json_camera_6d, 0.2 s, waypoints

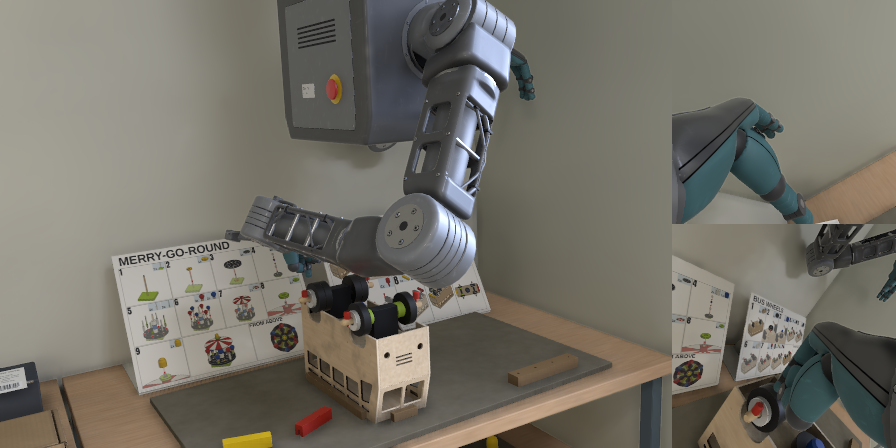R -52 93 1334, 20 81 55, 37 -58 72, 0, tips 21 44 80, 17 46 124, 6 44 75, -10 41 66. L 407 -298 1597, 6 98 19, -89 14 -44, 96, tips 15 12 123, 21 -106 124, 4 -106 125, -13 -107 122. Base. Camera 589, -6 -98 -19
{"right": {"position": [-0.052, 0.093, 1.334], "rotation": [-0.910, -0.061, 0.410, 0.365, -0.585, 0.724], "gripper": 0.000, "thumb": [0.021, 0.044, 0.080], "index": [0.017, 0.046, 0.124], "middle": [0.006, 0.044, 0.075], "ring": [-0.010, 0.041, 0.066]}, "left": {"position": [0.407, -0.298, 1.597], "rotation": [0.453, 0.144, -0.880, -0.890, 0.137, -0.435], "gripper": 0.096, "thumb": [0.015, 0.012, 0.123], "index": [0.021, -0.106, 0.124], "middle": [0.004, -0.106, 0.125], "ring": [-0.013, -0.107, 0.122]}, "base": [0.000, 0.000, 0.000]}

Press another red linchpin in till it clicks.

{"right": {"position": [-0.006, 0.075, 1.357], "rotation": [-0.851, -0.125, 0.509, 0.494, -0.518, 0.698], "gripper": 0.000, "thumb": [0.021, 0.044, 0.080], "index": [0.017, 0.048, 0.125], "middle": [0.006, 0.044, 0.075], "ring": [-0.010, 0.040, 0.067]}, "left": {"position": [0.408, -0.298, 1.597], "rotation": [0.453, 0.144, -0.880, -0.890, 0.138, -0.435], "gripper": 0.096, "thumb": [0.015, 0.012, 0.123], "index": [0.021, -0.106, 0.124], "middle": [0.004, -0.106, 0.125], "ring": [-0.013, -0.107, 0.122]}, "base": [0.000, 0.000, 0.000]}
